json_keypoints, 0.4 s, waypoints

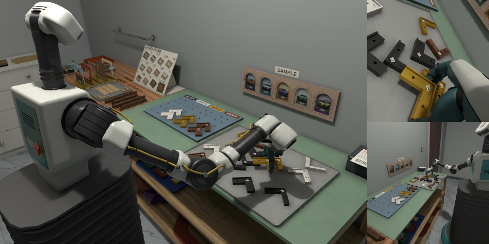R 592 -446 53, 2 1 -100, 82 57 3, 69, tips 15 5 124, 24 88 125, 6 89 125, -10 41 57, -22 41 52. Base. Camera -292 -822 754, 64 60 -47, 66 -75 -6
{"arm": {"points": [589.0, -448.3, 172.7, 555.5, -471.8, 51.5, 628.3, -421.1, 53.9], "thumb": [15.0, 4.7, 124.5], "index": [24.1, 88.4, 125.5], "middle": [6.2, 88.6, 125.0], "ring": [-9.8, 41.0, 57.2], "little": [-21.6, 41.0, 52.0]}, "base": [0.0, 0.0, 0.000]}

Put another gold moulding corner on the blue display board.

{"arm": {"points": [588.9, -448.1, 181.7, 561.2, -467.3, 60.7, 622.1, -424.9, 62.8], "thumb": [16.9, 41.8, 119.3], "index": [22.8, 68.9, 124.2], "middle": [5.6, 70.1, 121.9], "ring": [-10.5, 41.7, 56.7], "little": [-21.8, 41.4, 50.7]}, "base": [-0.2, -0.1, -0.001]}
